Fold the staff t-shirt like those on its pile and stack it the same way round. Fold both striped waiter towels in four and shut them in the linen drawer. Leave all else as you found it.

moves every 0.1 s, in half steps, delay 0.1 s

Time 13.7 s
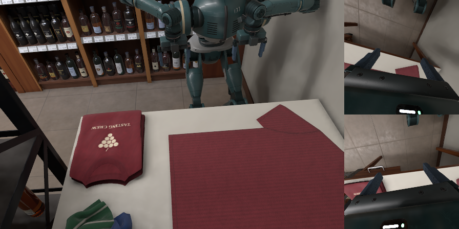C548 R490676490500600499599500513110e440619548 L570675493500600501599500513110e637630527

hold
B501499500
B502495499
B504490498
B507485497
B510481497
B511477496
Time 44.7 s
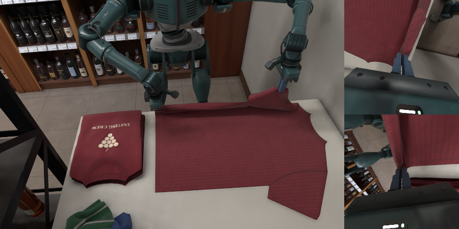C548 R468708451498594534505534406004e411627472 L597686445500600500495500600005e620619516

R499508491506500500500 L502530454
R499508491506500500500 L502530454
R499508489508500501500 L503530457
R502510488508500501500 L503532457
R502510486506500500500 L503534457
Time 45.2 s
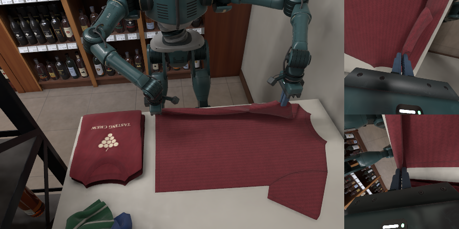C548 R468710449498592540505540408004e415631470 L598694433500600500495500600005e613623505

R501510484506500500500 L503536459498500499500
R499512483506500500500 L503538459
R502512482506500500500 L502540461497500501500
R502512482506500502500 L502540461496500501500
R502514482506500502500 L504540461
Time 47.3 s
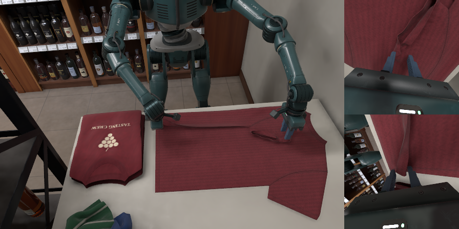C548 R468717440497587550504550413042e430639469 L600714413500600496495504600041e591637487

hold
hold
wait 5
R501498492494500498495 L500496500502500501495
R502496482486500498500 L500490500
R501494471479500500500 L500482500503500499500
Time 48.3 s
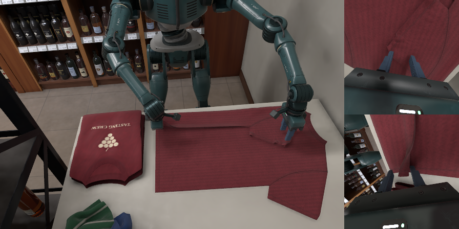C548 R468716438498588547504547412040e429638469 L600714413500600497495503600040e591637486

R501492463473500500500 L502478501504500499500
R504488459470498497500 L503474503506498502500
R504482461470498497500 L503470503504498501500
R507468464471496497500e480458498 L509462505503496499500
R510456468471496499500 L512456508
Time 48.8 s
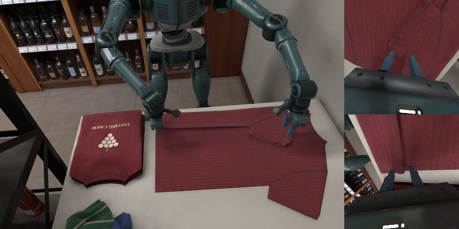C548 R469713428499597523506523403040e423630469 L600707413500600500494500600040e591633486

R512448470471496499500 L515454511500494500500
R511444472471494497500 L515452511500494500500e526462517
R514438481482492498500 L517448514500494500500e527464519
R518430491492492499500 L520442517500492500500e531466520
R520426498498490499500 L523442520500492500500
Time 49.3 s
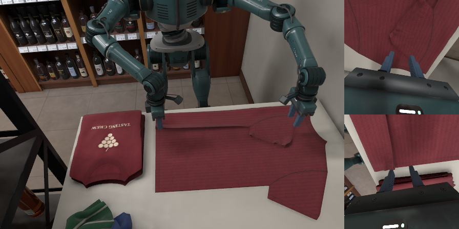C548 R473695421500600500513500401040e420618469 L605692417501600500488500599040e599624491

R518426502500490500500 L523444520500492500500
R515438500500492500500 L518454516
R510458501500494500500 L512468510499496502500
R506478500 L506484506
R502494501
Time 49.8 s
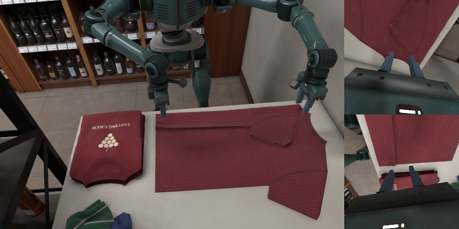C548 R477681421500600500519500402040e421612470 L609681421500600500483500599040e605619496

hold
hold
B503501498
B511504491
B524509480
B536513470
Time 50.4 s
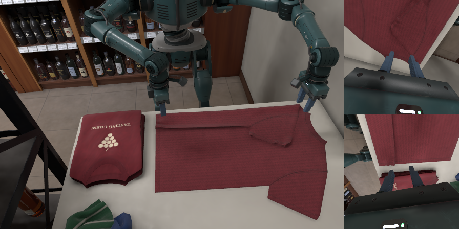C548 R475681419500600500517499402040e420612467 L608681416500600499485501599040e605619488

B547515463
B554517457
B558518453
B559519452
B558518454
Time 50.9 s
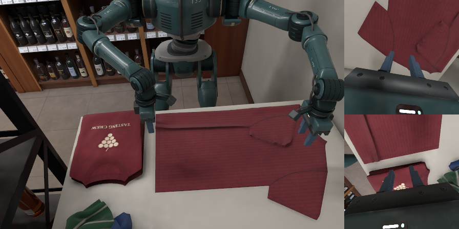C548 R463681396500600500502500400040e416612451 L594681372500600500500500600040e601619442

B553517457
B545514463
B536512471
B524508480
B511504490
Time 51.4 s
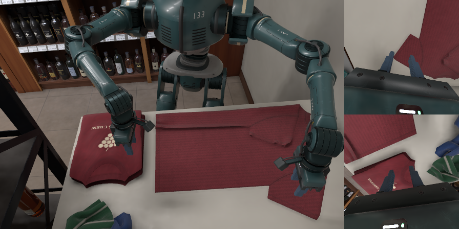C548 R449681376500600500488500401040e410612439 L575681335500600500514500599040e593619406

hold
hold
L500500500500500500500
L499502497
hold
